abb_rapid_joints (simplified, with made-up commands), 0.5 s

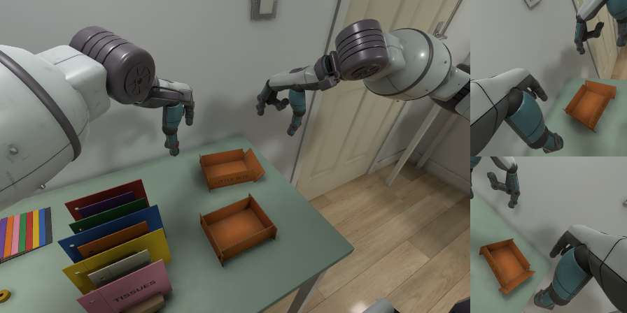R joints 116 47 -66 134 55 -87 63, 639 -50 194, 13 4 -99, 94 32 14, 57, tips 21 5 153, 21 110 155, 9 54 93. L joints 140 70 -93 125 84 -52 21, 673 201 199, 11 -8 -99, -78 62 -14, 57, tips 22 -5 153, 22 -110 154, 8 -55 93. Torso joints 270. Camera 202 318 526, 67 -38 -64, -47 -88 4
T_ROB_R: MoveAbsJ [116.5,46.5,-66.3,134.3,55.1,-87.4,63.2], v10, fine, tool0;
T_ROB_R: g_MoveTo 56.7;
T_ROB_R: Set_thumb [21.4,5.3,153.3];
T_ROB_R: Set_index [21.1,110.4,155.0];
T_ROB_R: Set_middle [8.7,54.4,93.1];
T_ROB_L: MoveAbsJ [139.6,70.0,-92.9,125.0,84.0,-52.5,21.5], v10, fine, tool0;
T_ROB_L: g_MoveTo 56.8;
T_ROB_L: Set_thumb [21.7,-5.3,153.4];
T_ROB_L: Set_index [21.6,-110.3,154.3];
T_ROB_L: Set_middle [8.1,-54.6,92.9];
Set_torso [269.6];

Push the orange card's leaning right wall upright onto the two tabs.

T_ROB_R: MoveAbsJ [112.9,46.7,-68.5,135.5,46.5,-85.3,65.2], v60, fine, tool0;
T_ROB_R: g_MoveTo 39.9;
T_ROB_R: Set_thumb [22.5,18.3,142.3];
T_ROB_R: Set_index [22.2,99.0,146.0];
T_ROB_R: Set_middle [8.7,54.4,93.2];
T_ROB_L: MoveAbsJ [137.3,66.1,-95.5,126.9,74.2,-50.7,32.0], v100, fine, tool0;
T_ROB_L: g_MoveTo 39.5;
T_ROB_L: Set_thumb [22.8,-18.6,143.4];
T_ROB_L: Set_index [22.6,-98.3,145.6];
T_ROB_L: Set_middle [8.2,-54.6,93.0];
